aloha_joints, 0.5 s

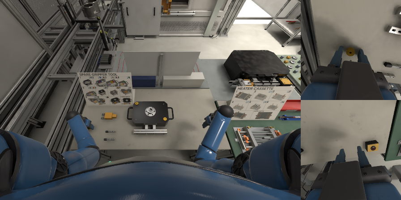R joints 33 -1 109 0 -107 -33, 368 -400 132, 0 0 -100, 0 -100 0, 40. L joints 41 11 73 0 -84 -40, 394 489 17, 0 0 -100, 2 -100 0, 48. Torso joints 845. Base. Head 0 58. Camera 99 0 906, 53 0 -85, 0 -100 0
[0.717, 0.186, 1.281, 0.002, -1.467, -0.696, 0.51, 0.570, -0.025, 1.900, 0.001, -1.873, -0.571, 0.42, 0.845, 0.000, 0.000, 0.000, -0.002, 1.012]

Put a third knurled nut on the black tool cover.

[0.717, 0.187, 1.280, 0.002, -1.466, -0.696, 0.13, 0.571, -0.025, 1.900, 0.001, -1.873, -0.571, 0.42, 0.845, 0.000, 0.000, 0.000, 0.000, 1.013]
